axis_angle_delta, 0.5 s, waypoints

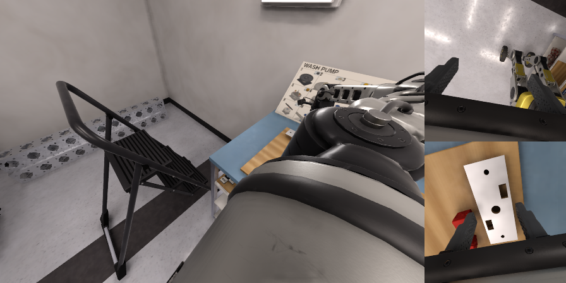R 69 -728 51, 0 0 -100, -14 -99 0, 63. L 288 365 387, 0 0 -100, 0 -100 0, 110. Base. Head -51 45. Camera 92 -63 501, 45 -55 -70, -77 -63 0

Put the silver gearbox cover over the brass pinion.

right position: -0.1 0.0 -1.8; rotation: -0.15 -0.19 -0.97 0.4
left position: 0.0 0.0 0.0
base: 0.0 0.0 0.0
head: 0.4 -0.1
